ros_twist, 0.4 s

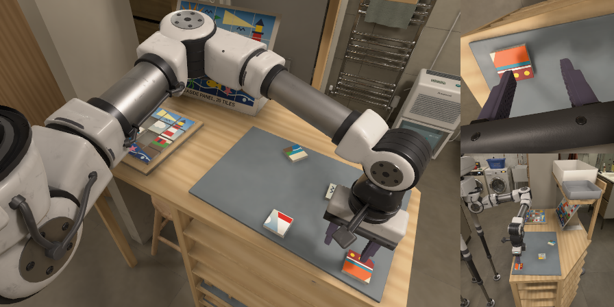R 550 -322 54, -1 0 -100, 4 100 0, 54. Base. Camera 222 -266 539, 62 36 -69, 50 -87 -1

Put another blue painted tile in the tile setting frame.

twist: {linear: {x: -0.009, y: -0.060, z: -0.016}, angular: {x: 0.00, y: 0.00, z: 0.00}}
gripper: {position: 0.054}
cmd_vel: {linear: {x: 0.000, y: 0.000}, angular: {z: 0.000}}
